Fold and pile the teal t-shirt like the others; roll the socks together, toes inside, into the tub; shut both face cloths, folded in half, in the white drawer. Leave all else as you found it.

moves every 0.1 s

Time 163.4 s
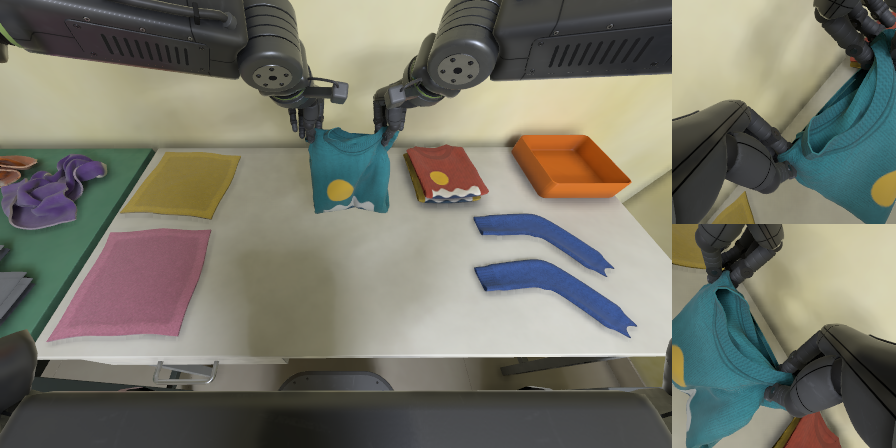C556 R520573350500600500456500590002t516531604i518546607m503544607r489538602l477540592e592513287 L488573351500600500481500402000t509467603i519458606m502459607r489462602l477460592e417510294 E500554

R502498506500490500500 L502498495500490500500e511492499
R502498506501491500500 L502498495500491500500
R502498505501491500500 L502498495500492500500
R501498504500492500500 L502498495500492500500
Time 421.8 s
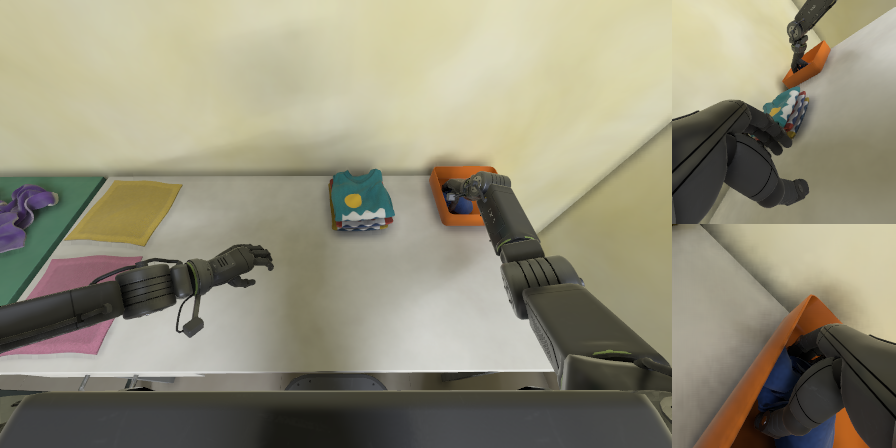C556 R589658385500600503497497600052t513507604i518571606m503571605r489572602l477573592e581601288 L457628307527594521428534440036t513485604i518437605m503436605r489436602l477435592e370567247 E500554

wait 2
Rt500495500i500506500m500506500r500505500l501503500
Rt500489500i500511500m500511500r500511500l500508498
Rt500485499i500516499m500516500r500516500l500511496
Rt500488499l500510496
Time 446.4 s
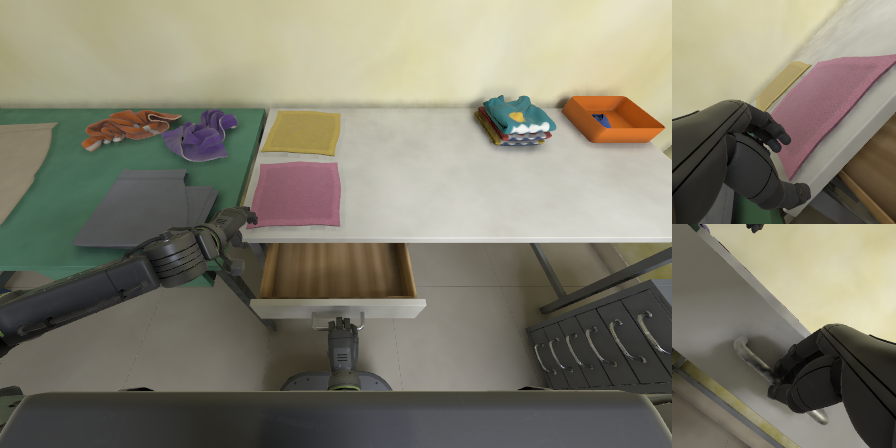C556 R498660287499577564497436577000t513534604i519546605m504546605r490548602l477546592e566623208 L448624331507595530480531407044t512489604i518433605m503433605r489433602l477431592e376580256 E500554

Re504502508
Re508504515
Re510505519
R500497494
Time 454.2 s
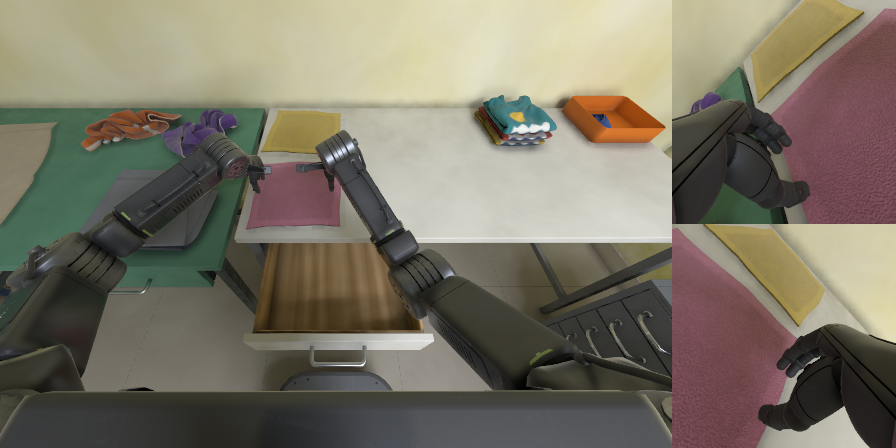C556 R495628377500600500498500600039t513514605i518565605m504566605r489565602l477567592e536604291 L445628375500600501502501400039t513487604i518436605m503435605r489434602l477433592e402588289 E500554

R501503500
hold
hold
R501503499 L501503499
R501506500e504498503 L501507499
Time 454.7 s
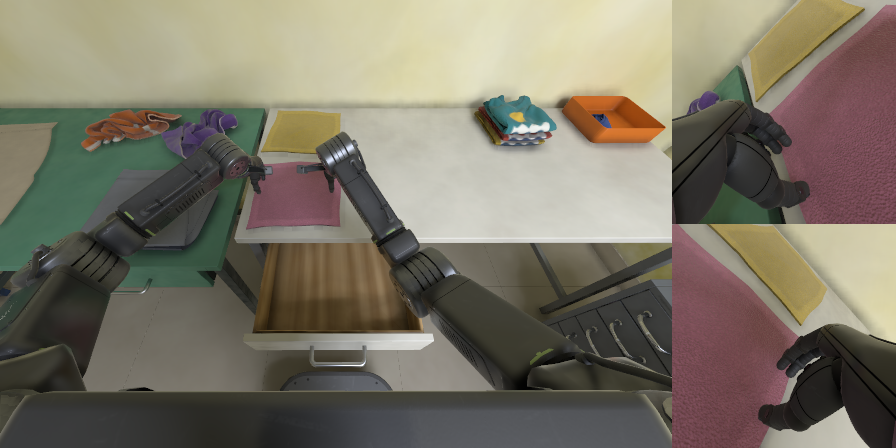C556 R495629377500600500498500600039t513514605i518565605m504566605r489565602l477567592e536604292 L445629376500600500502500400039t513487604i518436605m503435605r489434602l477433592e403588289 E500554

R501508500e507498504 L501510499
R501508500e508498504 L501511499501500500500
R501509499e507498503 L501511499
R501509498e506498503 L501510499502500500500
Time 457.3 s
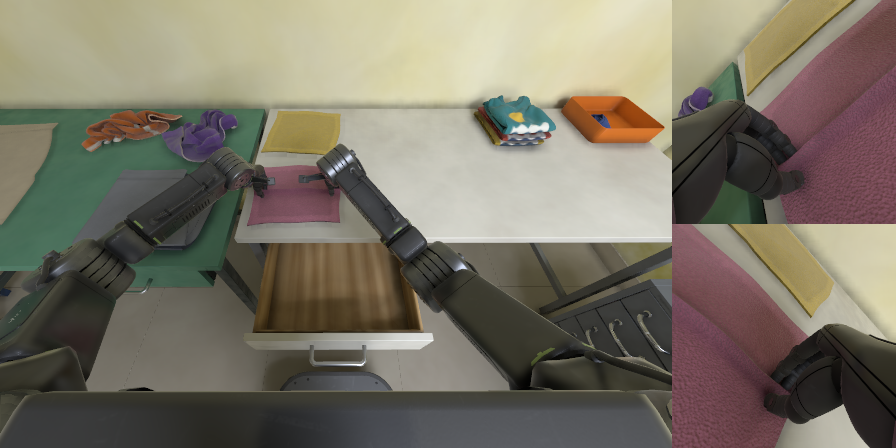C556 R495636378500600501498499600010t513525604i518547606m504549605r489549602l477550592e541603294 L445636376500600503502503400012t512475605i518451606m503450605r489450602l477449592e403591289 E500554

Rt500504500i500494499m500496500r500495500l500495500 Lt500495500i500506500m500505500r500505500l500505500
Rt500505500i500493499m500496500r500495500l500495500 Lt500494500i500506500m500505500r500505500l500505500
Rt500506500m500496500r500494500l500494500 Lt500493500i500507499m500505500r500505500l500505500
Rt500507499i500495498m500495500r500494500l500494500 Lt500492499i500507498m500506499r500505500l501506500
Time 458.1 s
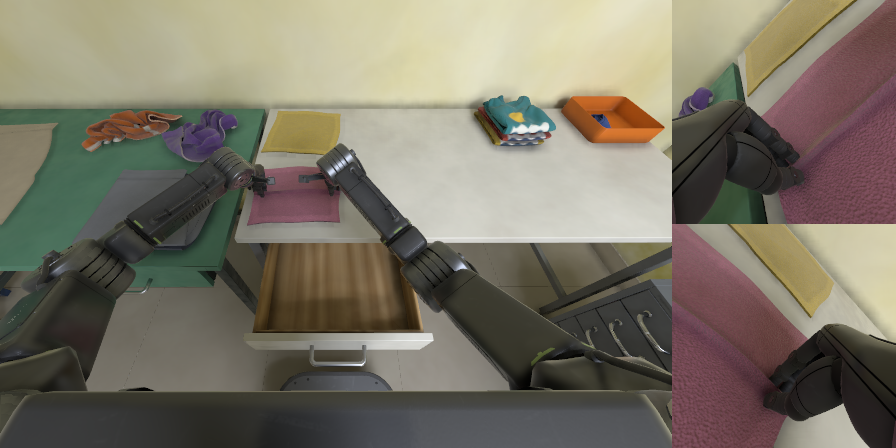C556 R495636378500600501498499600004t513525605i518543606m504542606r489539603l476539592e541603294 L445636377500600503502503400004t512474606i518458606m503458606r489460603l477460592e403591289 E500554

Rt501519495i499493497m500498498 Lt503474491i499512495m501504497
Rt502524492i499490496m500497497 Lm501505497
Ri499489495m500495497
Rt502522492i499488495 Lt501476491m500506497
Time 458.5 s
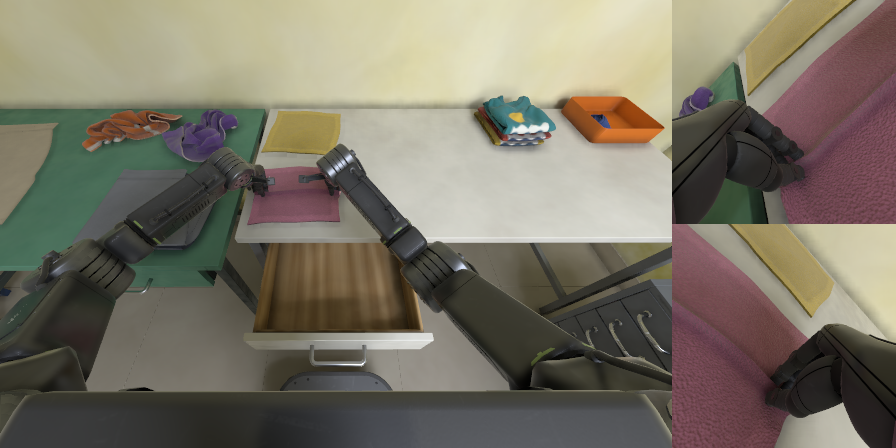C556 R495636378500600501498499600002t512528605i517544606m503542605r489538603l477539592e541603294 L445636377500600503502503400002t515472606i523459605m504457606r490461603l477460592e403591289 E500554

hold
hold
R502497499501500500500 L501497499
R502491499502500500500e506499503 L502492499
R502485499503500500500e511496506 L501486499
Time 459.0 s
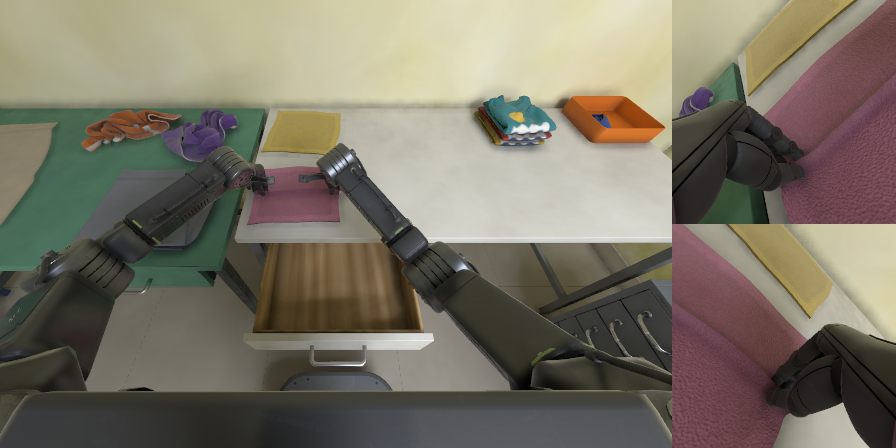C556 R495635377500600502498498600002t512529605i516544606m502543606r489538603l477539592e542603294 L445635376500600502502502400001t515471606i523459605m503456606r490461603l477460592e403591288 E500554

R501480498503500500500e514492509 L501481498502500501500
R501478497503500500500e514489510 L501478497503500501500
R501478497503500500500e515488510 L501477497503500500500
R501477497503500500500e515487510 L501477497503500500500
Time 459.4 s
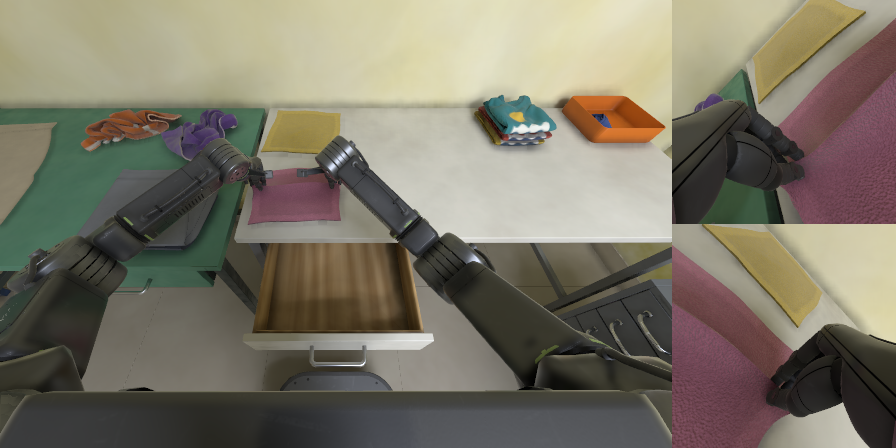C556 R495628377500600505498495600002t512529605i516544606m502543606r489538603l477539592e547600296 L445628376500600505502505400001t515471606i523459605m503456606r490461603l477460592e402589288 E500554

R502477497503500500500e516487510 L502476497504500500500
R502476496504500500500e516486510 L502476496504500500500
R502475496505500501500e517485510 L502474496505500500500
R503473494505500501500e517484510 L502473495505500500500
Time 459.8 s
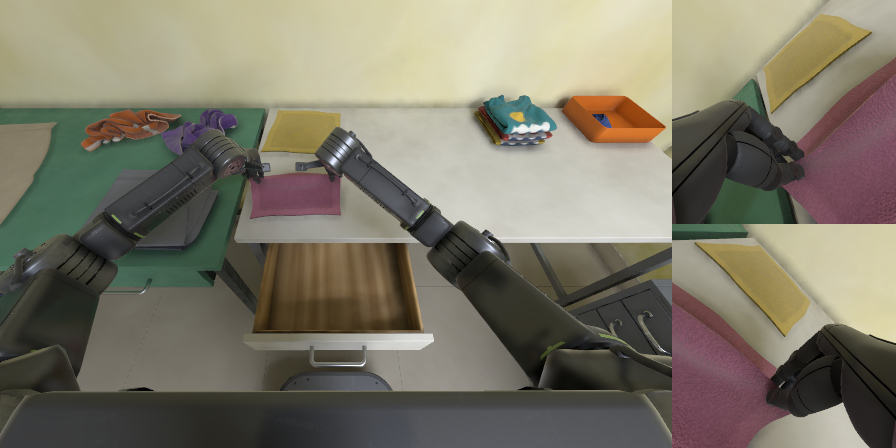C556 R496620376500599510498490599002t512529605i516544606m502543606r489538603l477539592e552596299 L445621375500599510502510401001t515471606i523459605m503456606r490461603l477460592e399587287 E500554

R503471493505500501500e519480511 L503472494505500500500
R505469492505500500500e526469515 L505470492505500500500
R507468490506500500500e531459518 L506468490506500500500
R509470488506501500500e533454517 L508469488507501501500
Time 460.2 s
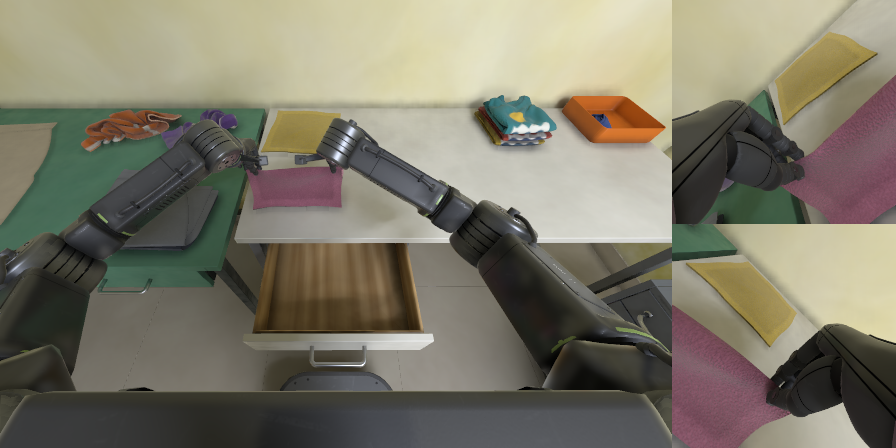C556 R497610374500599517498483599002t512529605i516544606m502543606r489538602l477539592e561587304 L447611373500599516502516401001t515471606i523459605m503456606r490461603l477460592e397585287 E500554

R510472486506501500500e531456513 L510472487507501501500
R511478484506501500500e528462508 L511477485507501500500
R512483483506500500500e526467504 L511483484507500500500
R514488481507500500500e525471501 L513488482507500500500
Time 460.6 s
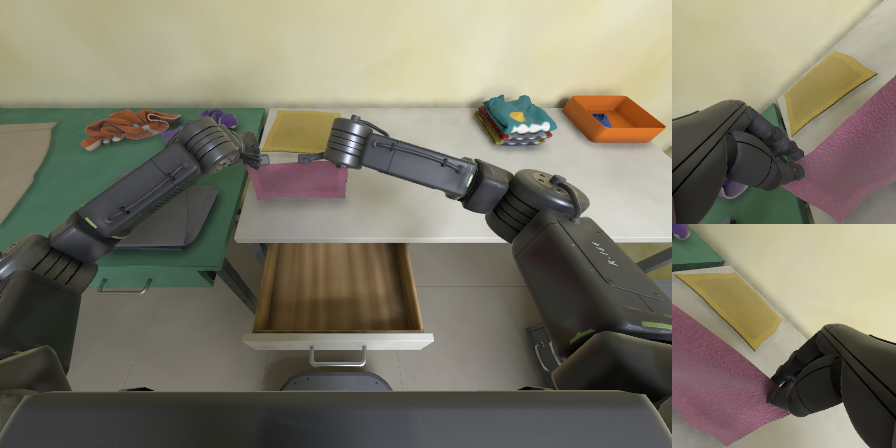C556 R500603369500597524499476597002t512529605i516544606m502543606r489538602l477539592e570574307 L450604368500597524501524403001t515471605i523459605m503456606r490461603l477460592e395583286 E500554

R516491479507501500500e526471499 L516492480507501500500
R519494476507501500500e525468498 L519494477507501500500
R521495473507501500500e525463497 L521496475507501500500
R522496471506501500500t503521492e525461495 L522496473507501500500
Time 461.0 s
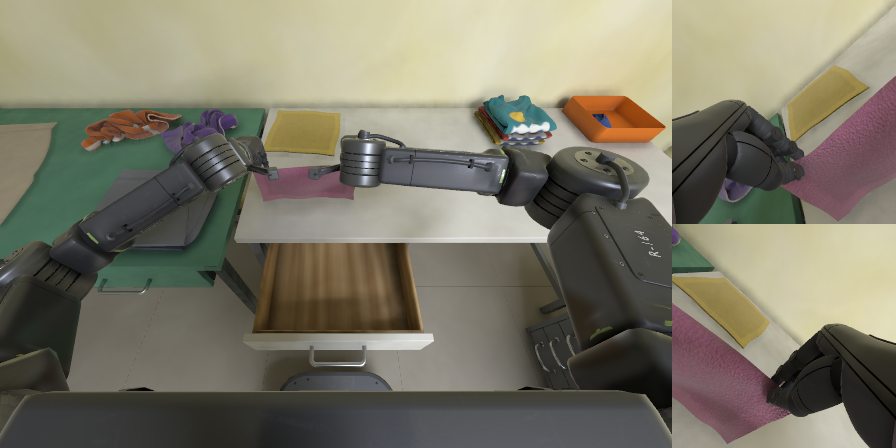C556 R506601362500594533500467594002t512530605i516544606m502544606r489538602l477539592e579564307 L456602361500595532501532405001t515471605i523459605m503456606r490461603l477460592e394585284 E500554

R523497471506501500500e521456495 L522497472507501500500
R522498471505501500500e516455494 L523497472506501500500e498493503
R521499472505501500500e511454494 L523498472506501500500e492467513
R519498473505500500500e506456494 L521498474505501500500e490436523
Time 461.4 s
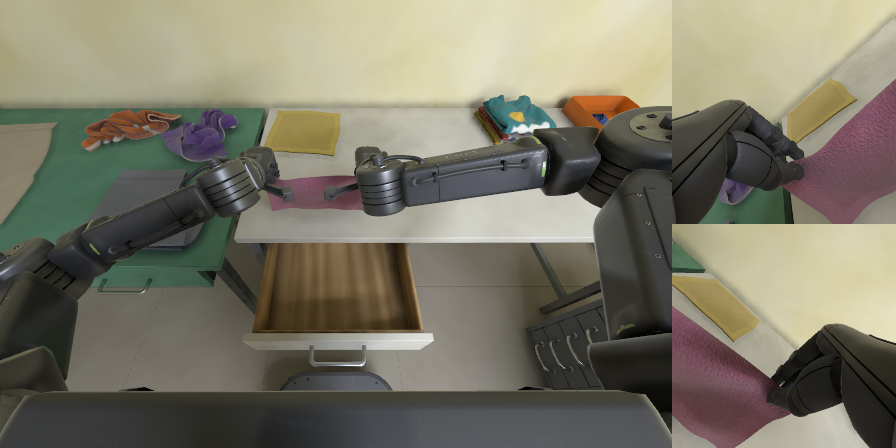C556 R513601353500592539500461592002t512530605i516544606m502544606r489538602l477539592e585550305 L463601353500592540499540408001t515471605i523459605m503456606r490461603l477460592e394584284 E500554

R518499475504500500500e500457495 L518500475504500500500e494416529
R516500476504500500500e496458495 L514501476503500500500e506405529
R515501478503500500500e489458496 L512503477502500500500e520400530
R513502479503500499500e483459497 L509503479502499500500e535401528
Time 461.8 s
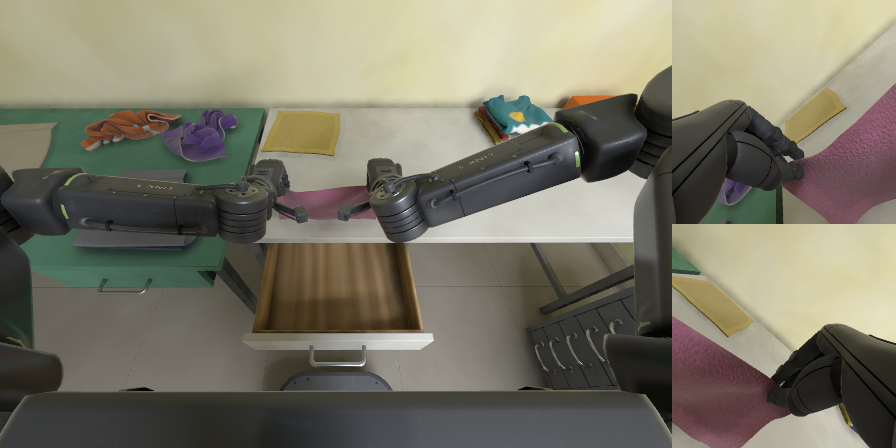C556 R517601346500590543500457590002t512530605i516544606m502544606r489538602l477539592e585536303 L469601346501590544499544410001t515471605i523459605m503456606r490461603l477460592e394556294 E500554

R512502480503500499500e478460497 L508503480502499500500e550405525
R512503480e474462498 L506503481502499501500e561415518
R511503481502501500500e470464497 L506503483e567427514
R510503483e469469497 L507502484501499501500e566443509
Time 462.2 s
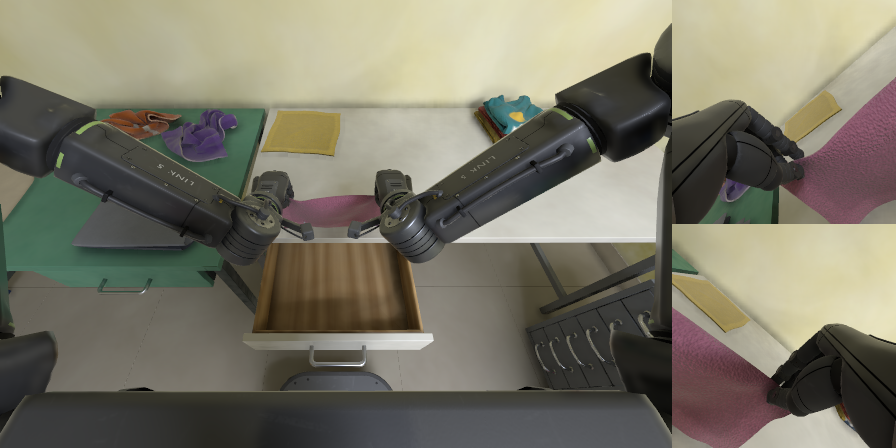C556 R521602339500589546500454589002t512530605i516545606m502544606r489538602l477539592e577523302 L472603339501589546499546411001t515471605i523459605m503456606r490461603l477460592e411528301 E500554

R508503486e471475497 L506502486e559458505
R506502490e480484498 L504501490e540475502
Re489492499 Le522488500
hold
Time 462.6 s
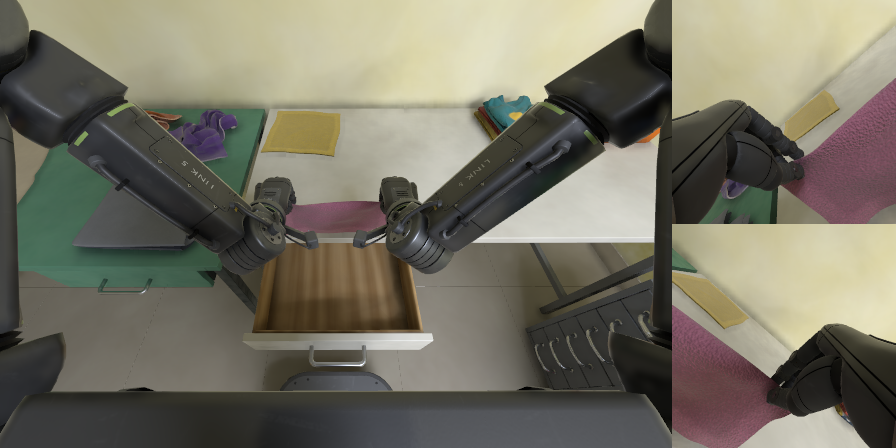C556 R523603336500589546501454589002t512530605i516545606m502544606r489538602l477539592e570517302 L473603337501588547500547412001t515471605i523459605m503456606r490461603l477460592e426517302 E500554

hold
L500500499
hold
hold
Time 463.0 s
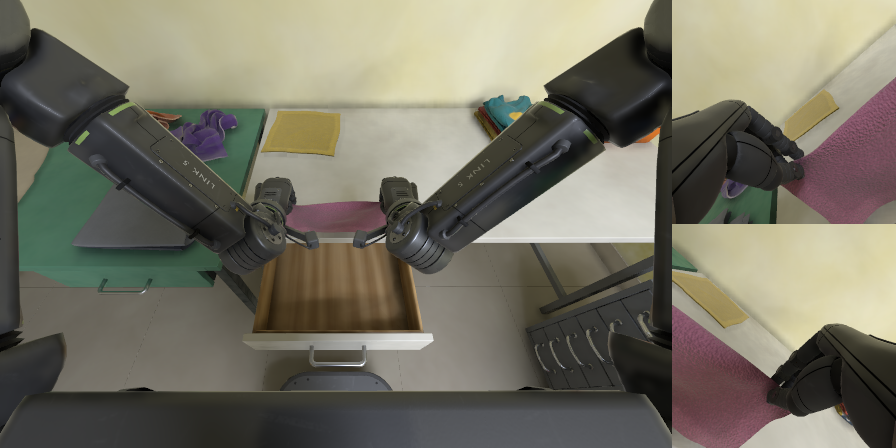C556 R523603336500589546501454589002t512530605i516545606m502544606r489538602l477539592e569517302 L473604337501589546500546411001t515471605i523459605m503456606r490461603l477460592e427517302 E500554

hold
hold
R499500499
hold
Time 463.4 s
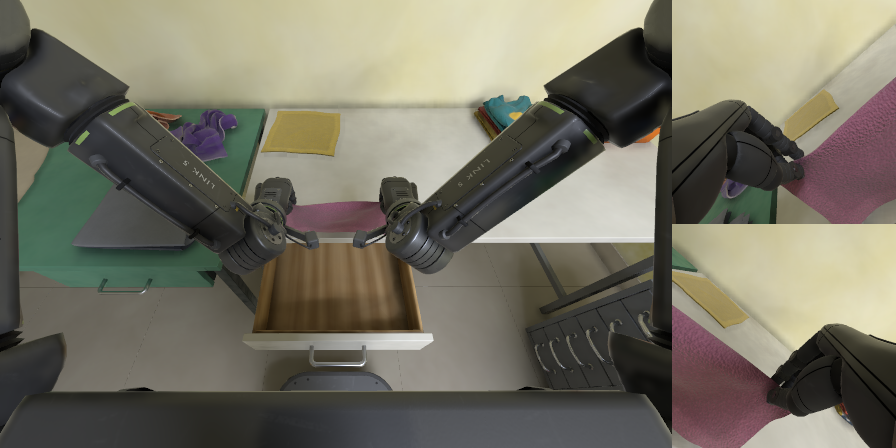C556 R523603336500589546501454589002t512530605i516545606m502544606r489538602l477539592e569517302 L473604337501589546500546411001t515471605i523459605m503456606r490461603l477460592e427517302 E500554

hold
hold
hold
hold
hold
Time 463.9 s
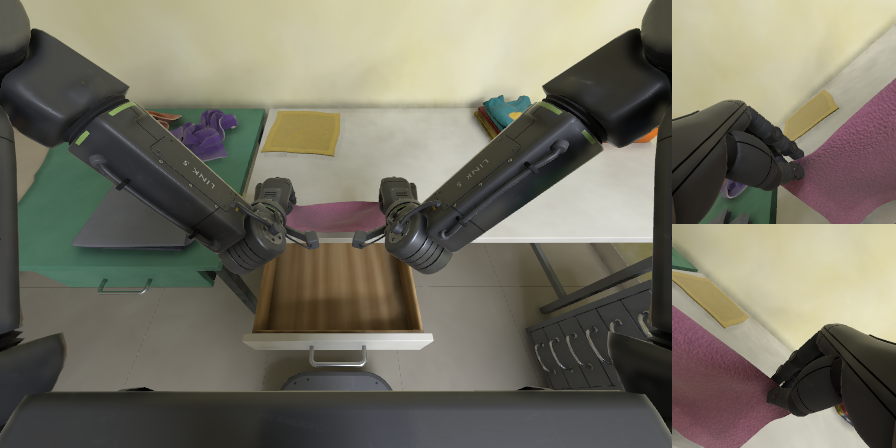C556 R523603336500589546501454589002t512530605i516545606m502544606r489538602l477539592e569517302 L473604337501589546500546411001t515471605i523459605m503456606r490461603l477460592e427517302 E500554

hold
hold
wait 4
B494500500
B480500500
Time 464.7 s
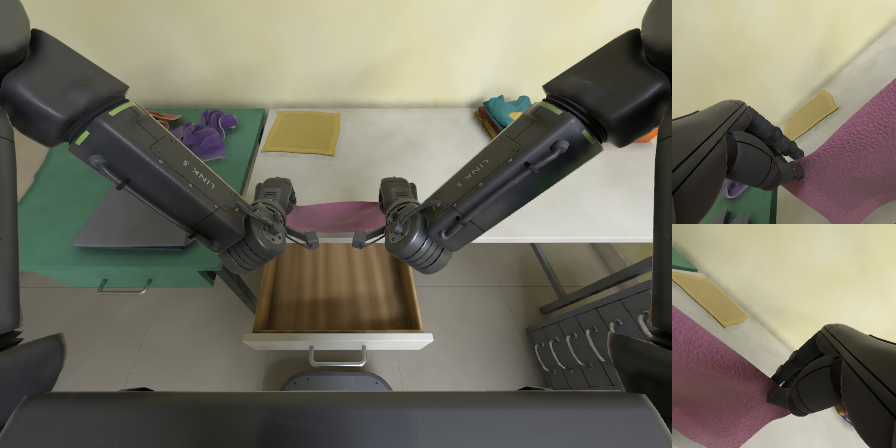C556 R523604336500589546501454589002t512530605i516545606m502544606r489538602l477539592e569517301 L473604337501589546500546411001t515471605i523459605m503456606r490461603l477460592e427517301 E500554

R500498497 B464499500
B451499500
B444499500
R501499498501500500500 B441499500
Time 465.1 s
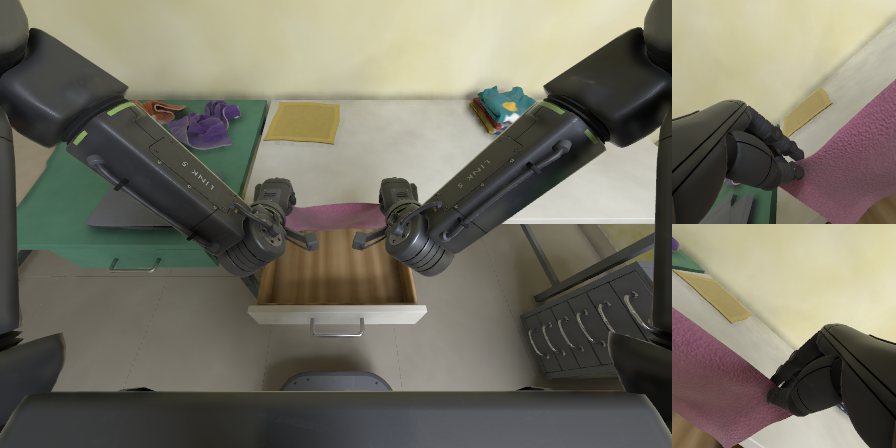C556 R523603336500589546501454589002t512530605i516545606m502544606r489538602l477539592e569516301 L473603336501588547500547412001t515471605i523459605m503456606r490461603l477460592e427516302 E500554

B446499500
B456499500
R500501502 B470500500
B486500500
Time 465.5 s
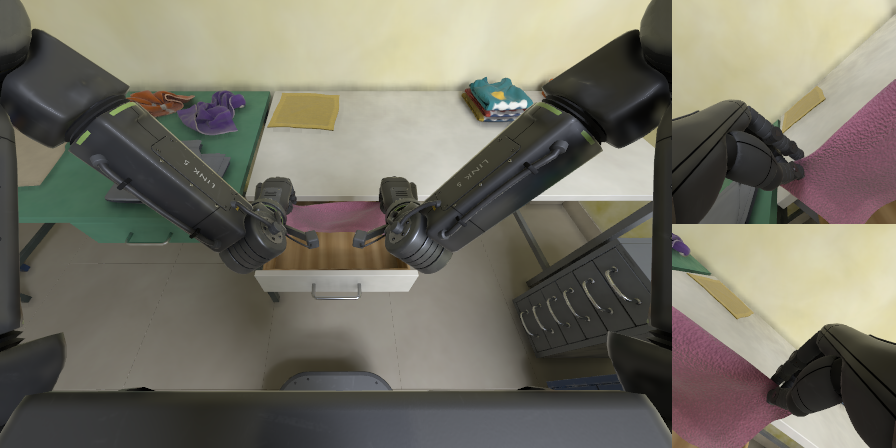C555 R523603337500588547501453588002t512530605i516545606m502544606r489538602l477539592e569517304 L473603338501588547500547412001t515471605i523459605m503456606r490461603l477460592e427517304 E500554

hold
hold
hold
hold
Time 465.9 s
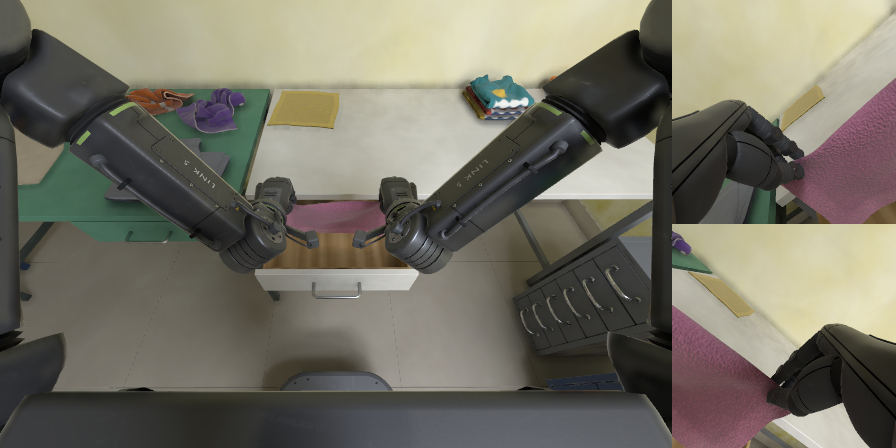C556 R523604336500589546501454589002t512530605i516545606m502544606r489538602l477539592e569517301 L473604337501589546500546411001t515471605i523459605m503456606r490461603l477460592e427517301 E500554

hold
hold
hold
hold
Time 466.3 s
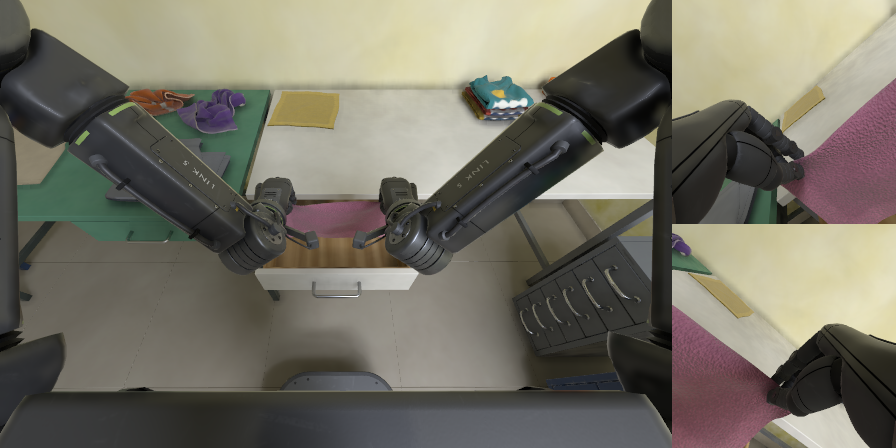C556 R523603336500588547501453588002t512530605i516545606m502544606r489538602l477539592e569517302 L473603337501589546500546411001t515471605i523459605m503456606r490461603l477460592e427517302 E500554

hold
hold
hold
hold
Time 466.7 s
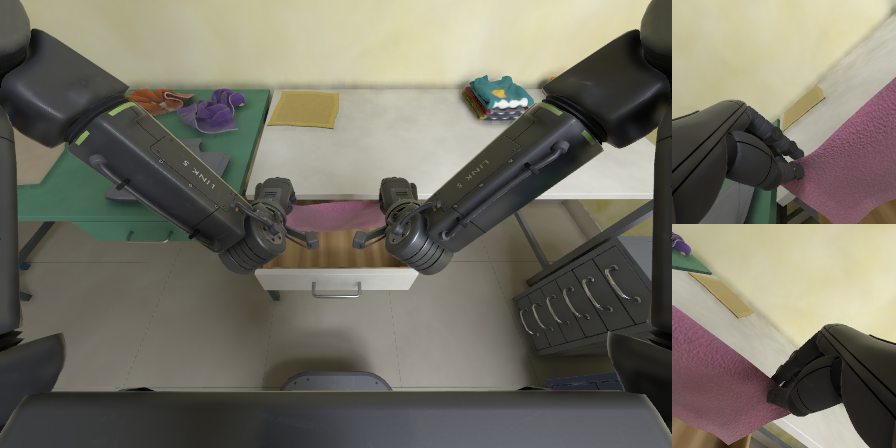C556 R523603336500588547501453588002t512530605i516545606m502544606r489538602l477539592e569517302 L473604337501589546500546411001t515471605i523459605m503456606r490461603l477460592e427517302 E500554

hold
hold
hold
hold
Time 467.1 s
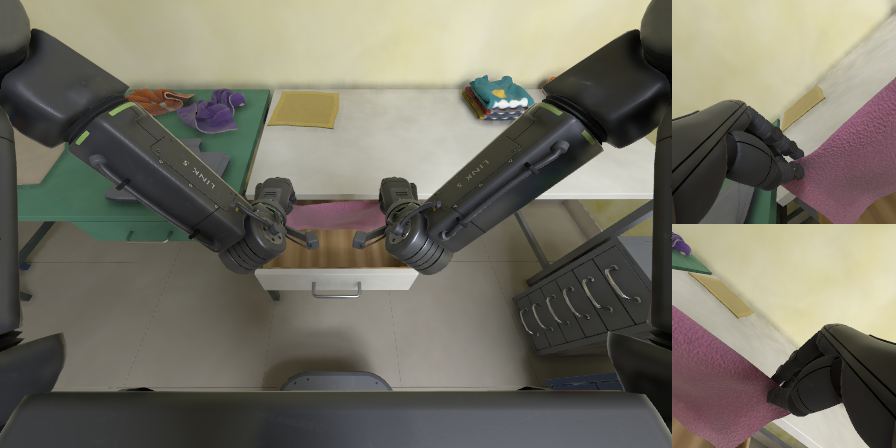C556 R523603336500589547501453589002t512530605i516545606m502544606r489538602l477539592e569517302 L473604337501589546500546411001t515471605i523459605m503456606r490461603l477460592e427517302 E500554

hold
hold
hold
hold
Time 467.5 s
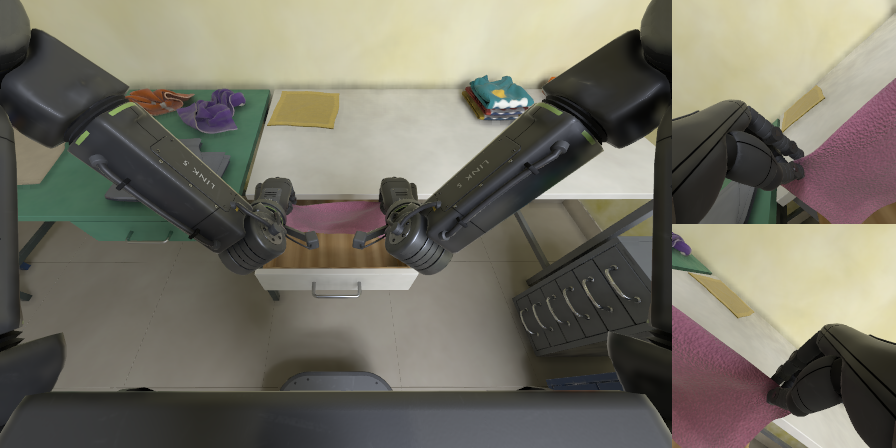C556 R523603336500589547501453589002t512530605i516545606m502544606r489538602l477539592e569517302 L473604337501589546500546411001t515471605i523459605m503456606r490461603l477460592e427517302 E500554

hold
hold
hold
hold
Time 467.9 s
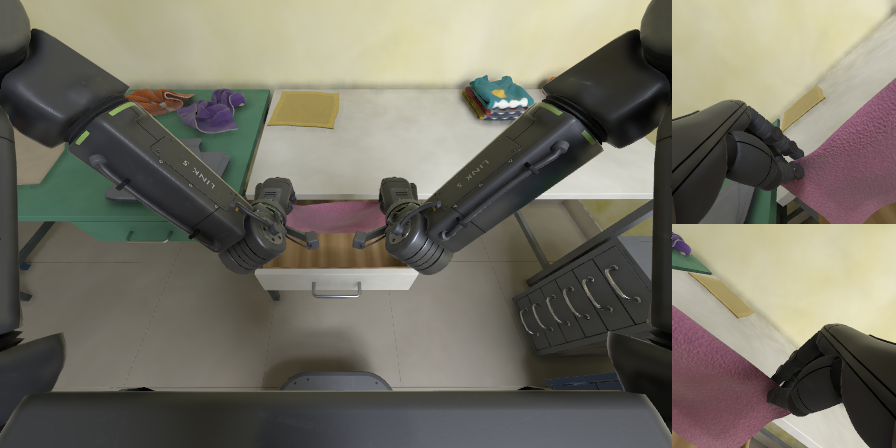C556 R523603336500589547501453589002t512530605i516545606m502544606r489538602l477539592e569517302 L473604337501589546500546411001t515471605i523459605m503456606r490461603l477460592e427517302 E500554

hold
hold
hold
hold
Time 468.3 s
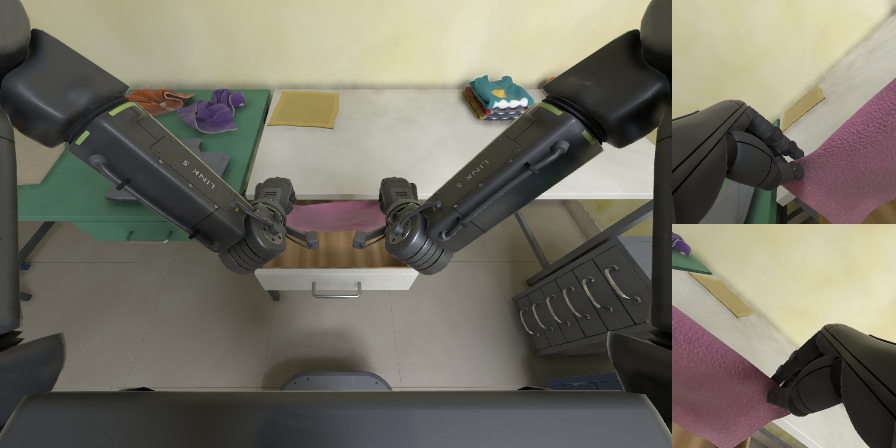C556 R523603336500589547501453589002t512530605i516545606m502544606r489538602l477539592e569517302 L473604337501589546500546411001t515471605i523459605m503456606r490461603l477460592e427517302 E500554

hold
hold
hold
hold
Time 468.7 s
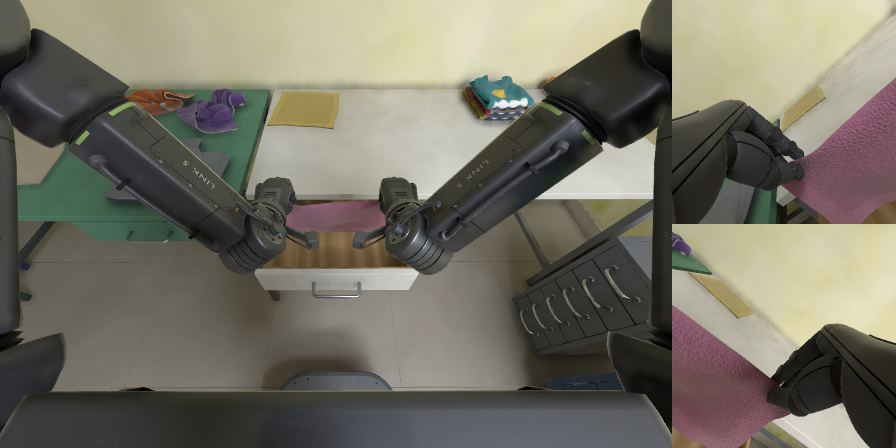C556 R523603336500589547501453589002t512530605i516545606m502544606r489538602l477539592e569517302 L473604337501589546500546411001t515471605i523459605m503456606r490461603l477460592e427517302 E500554

hold
hold
hold
hold
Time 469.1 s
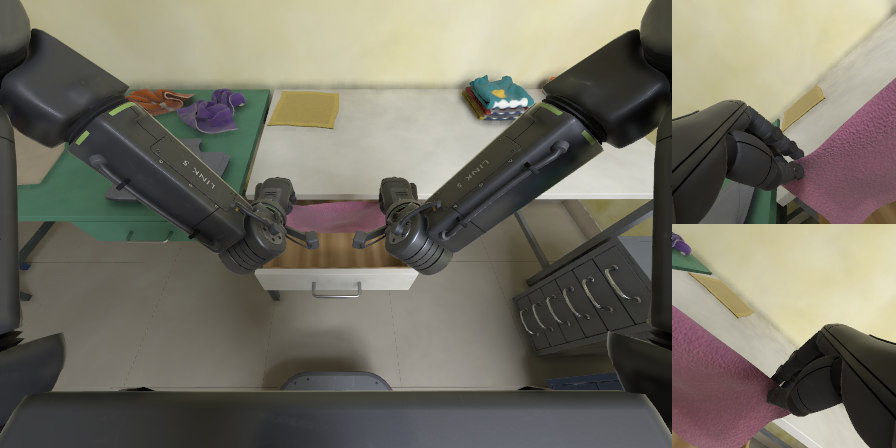C556 R523603336500589547501453589002t512530605i516545606m502544606r489538602l477539592e569517302 L473604337501589546500546411001t515471605i523459605m503456606r490461603l477460592e427517302 E500554

hold
hold
hold
hold
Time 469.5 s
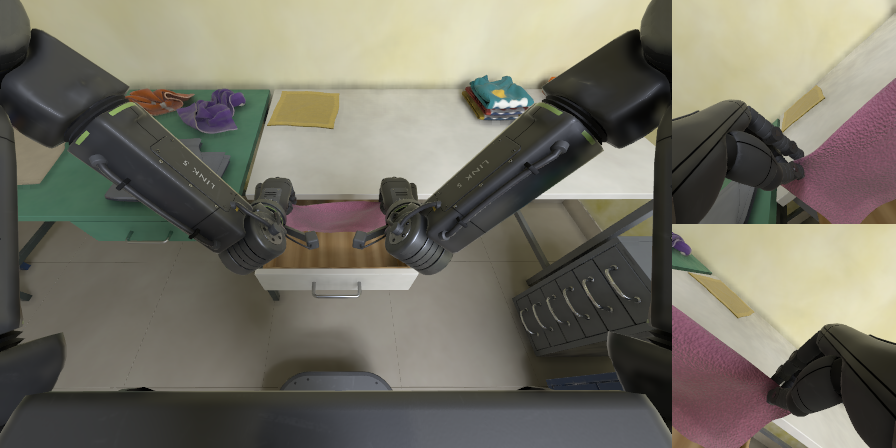C556 R523603336500589547501453589002t512530605i516545606m502544606r489538602l477539592e569517302 L473604337501589546500546411001t515471605i523459605m503456606r490461603l477460592e427517302 E500554

hold
hold
hold
hold
R500503499498500500500 L500503499498500500500
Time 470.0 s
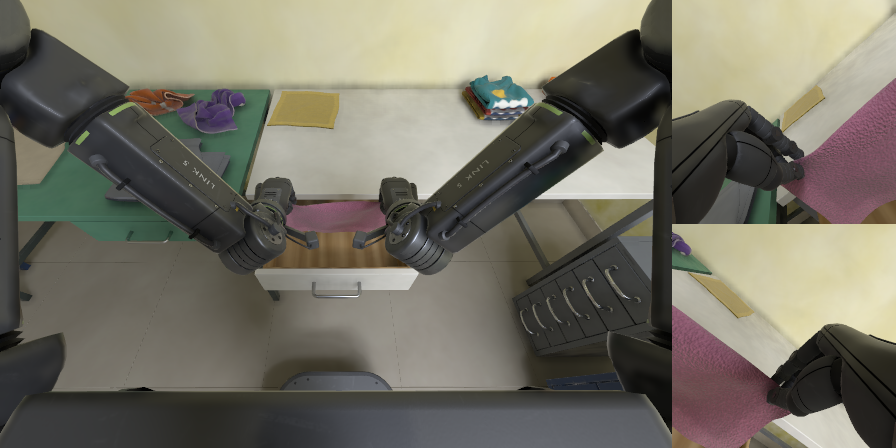C556 R523603336500589547501453589002t512530605i516545606m502544606r489538602l477539592e569517302 L473604337501589546500546411001t515471605i523459605m503456606r490461603l477460592e427517302 E500554

R500508499495500500500 L500507499495500500500
R500512499493500500500 L500511499493500500500
R501513499492500500500 L500513499493500500500
R501514499492500500500 L500514498493500500500
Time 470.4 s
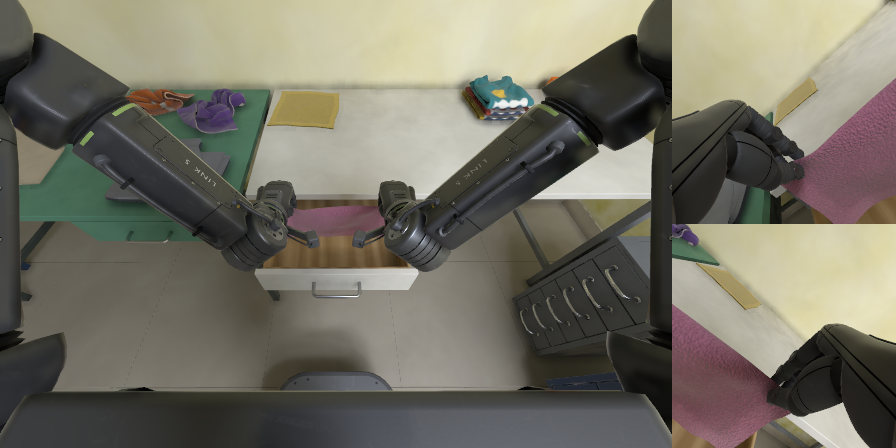C556 R523607336500592540501460592002t512530605i516544606m502544606r489538602l477539592e570518302 L473607336501592540500540408001t515471605i523459605m503456606r490461603l477460592e426518302 E500554

R501514498492500500500 L500515498492500500500
R500515498493500500500 L500515498492500500500
R500516497493500500500 L501516497492500500500e495511504
R500517497493500500500e505513505 L501517497493500500500e490517505
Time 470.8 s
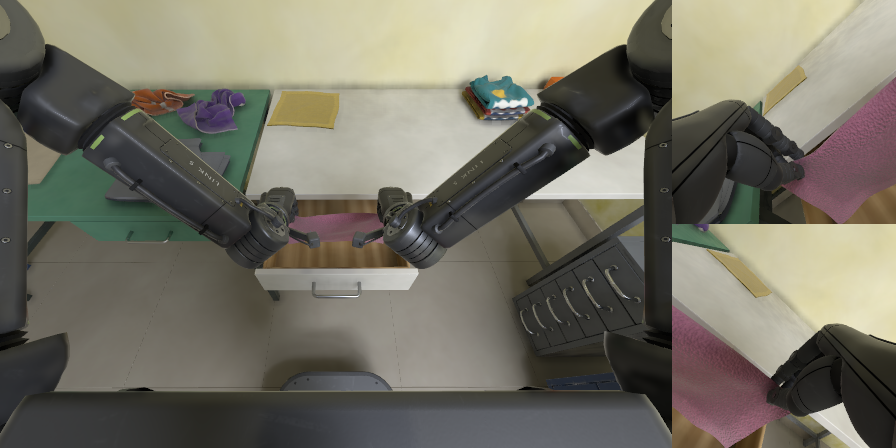C556 R523612336500594533501467594002t512530605i516544606m502544606r489538602l477539592e571520303 L473612336500595532500532405001t515471605i523459605m503456606r490461603l477460592e425520303 E500554

R500518496493500500500e511519505 L500518497493500500500e486523505
R500519495493500500500e516525505 L500519495494500500500e484526505
R500520494494500500500e517528505 L500520493494500500500e488524505
R500521492494500500500 L500520492494500500500
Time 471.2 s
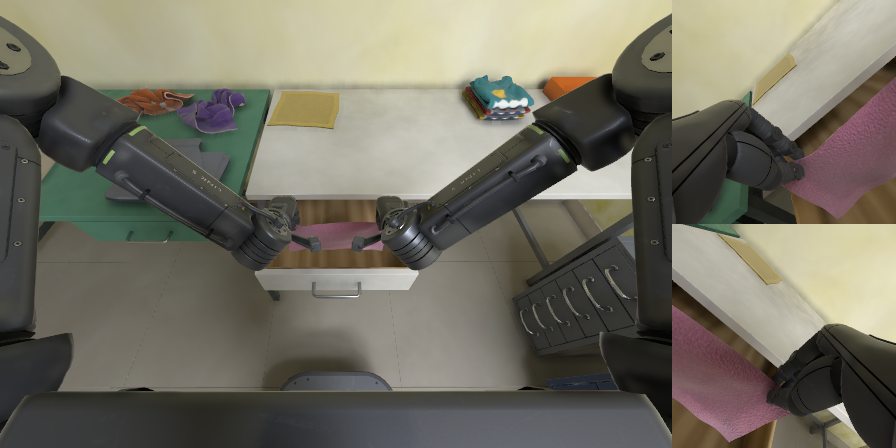C556 R523619334500597524501476597002t512530605i516544606m502544606r489538602l477539592e575527305 L473619334500597524500524403001t515471606i523459605m503456606r490461603l477460592e421528305 E500554

R500521491494500500500 L500521491494500500500e494522504
R500522489494500500500 L500522490495500500500e490526504
R500522489495500500500e504523504 L499522489495500500500
R500522490495500500500e507525504 L499522490495500500500
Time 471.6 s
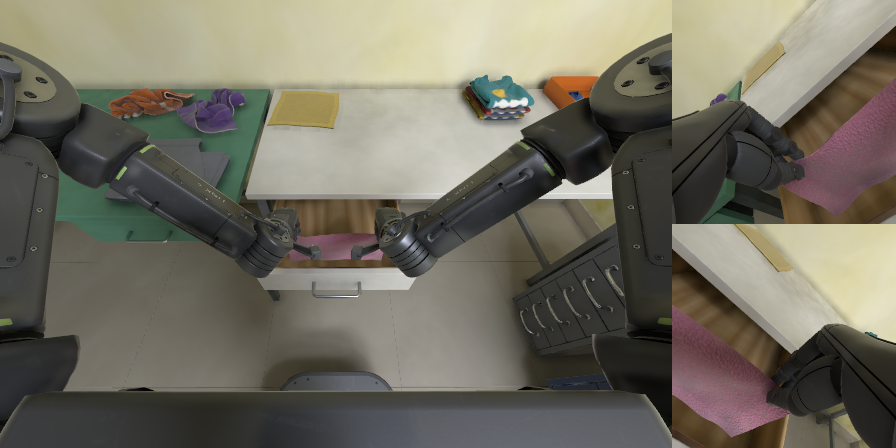C556 R523626331500598518501482598002t512530605i516544606m502544606r489538602l477539592e576534306 L473626331500598518500518402001t515471606i523459605m503456606r490461603l477460592e419535307 E500554

R501523492496500500500e509527503 L500523491495500500500
R501523494496500500500e504523503 L501523494496500500500e497521504
R500523497496500501500e505524502 L501523497496500500500e493527501
R500522500e508526500 L500522501497500500500e487531499
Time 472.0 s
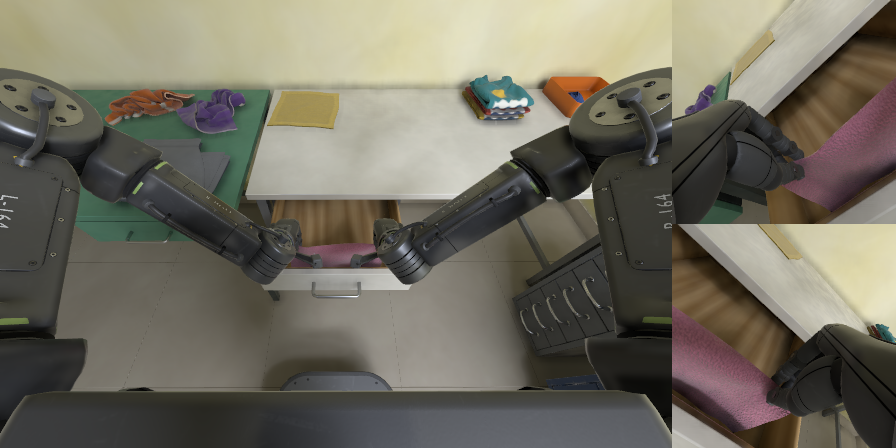C556 R523635329500599513501487599002t512530605i516544606m502544606r489538602l477539592e578542307 L473635329500599513500513401001t515471606i523459605m503456606r490461603l477460592e418542308 E500554

R500521504497500500500e511529498 L499521503497500500500e486532497
R500521506498500500500e512530497 L499520506e487530497
R500520508498500500500 L500519508498500500500e488529495
R500518509e511528495 L500518510e490529495
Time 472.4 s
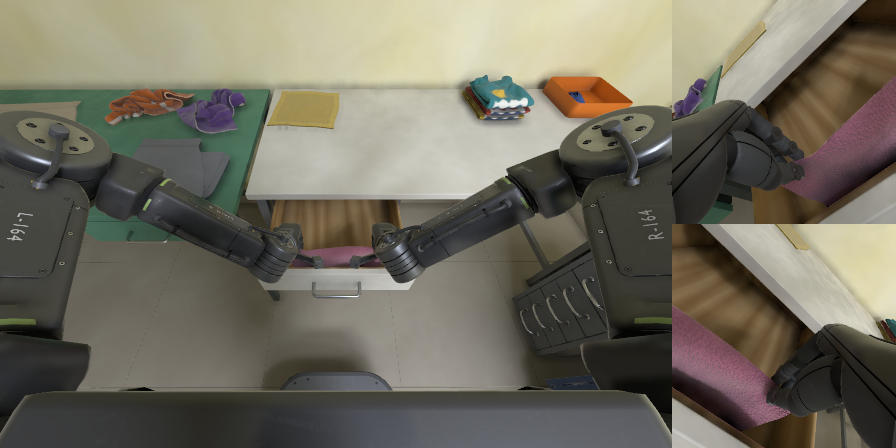C556 R523642331500599511501489599002t512530605i516544606m502544606r489538602l477539592e581552307 L473642331500599510500510401001t515471606i523459605m503456606r490461603l477460592e414553307 E500554

R500517511499500500500e511528494 L500517512e491526495
R501516513499500500500e512529493 L499517513e495522496
R501515516e509526493 L500515515e496518497
R501514517e506523494 L500514517499500500500e496519496
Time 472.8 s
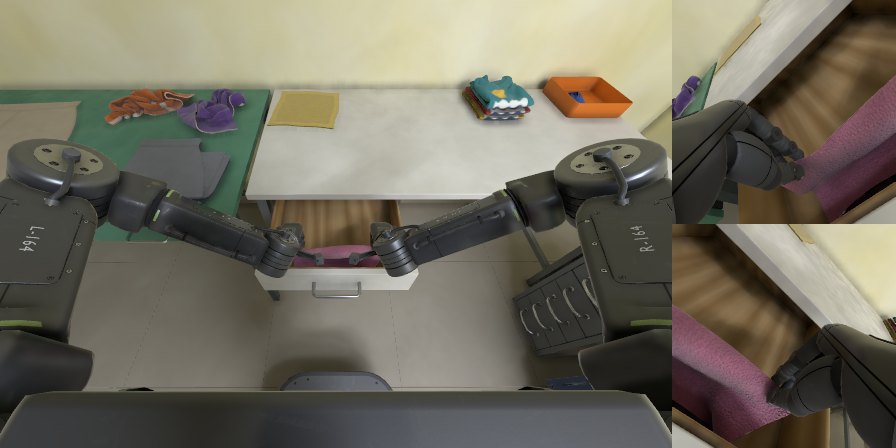C556 R523646335500600510501490600002t512530605i516544606m502543606r489538602l477539592e584560305 L473646335500600510500510400001t515471606i523459605m503456606r490461603l477460592e412560305 E500554

R500513518e503518496 L500513518
R500513518 L499513518e499516497
R500512518499500500500e498514499 L499513518e499517496
R500512517e498515498 L500512518
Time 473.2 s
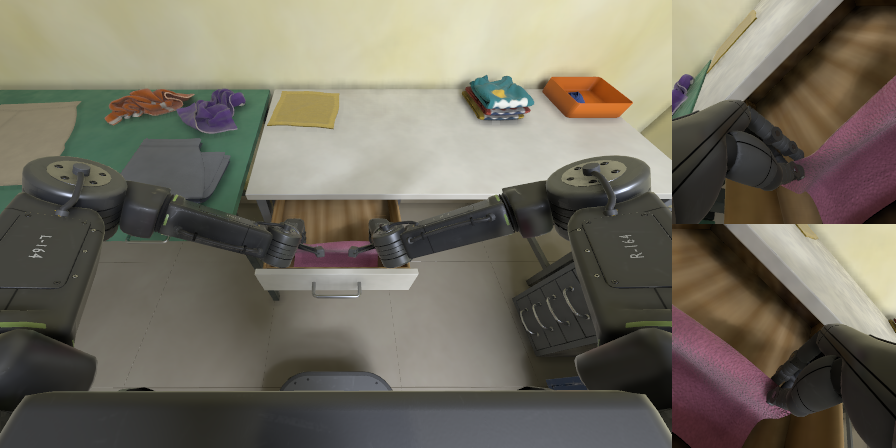C556 R523651342500600509500491600002t512530605i516544606m502543606r489538602l477539592e584566304 L473652342500600508500508400001t515471606i523459605m503456606r490461603l477460592e412566304 E500554

R500512517e498514498 L500512517500500499500
R500511516 L500511516
R500511516500500501500 L500511516
R500511516 L500511516499500500500
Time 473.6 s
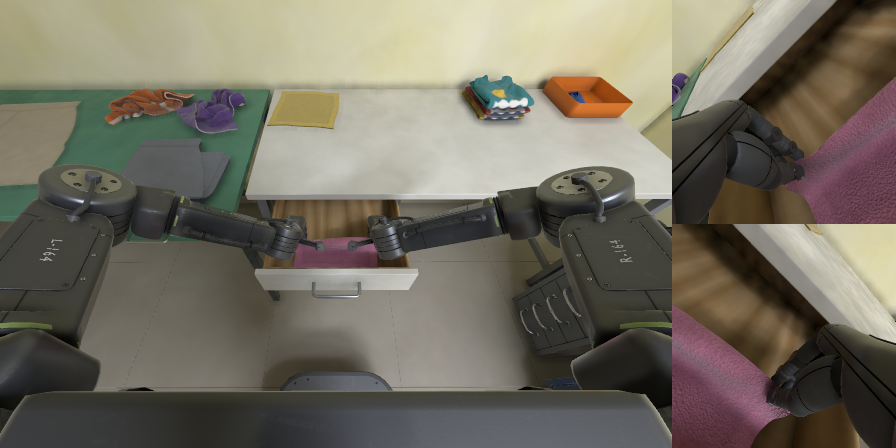C556 R523655348500600508501492600002t512530605i516544606m502543606r489538602l477539592e583570303 L473656348500600508500508400001t515471606i523459605m503456606r490461603l477460592e413569304 E500554

R500511516 L500510516
R500509516500500500500 L500509515
R500508515499500500500 L500508515
R500507513 L500507514500500500500
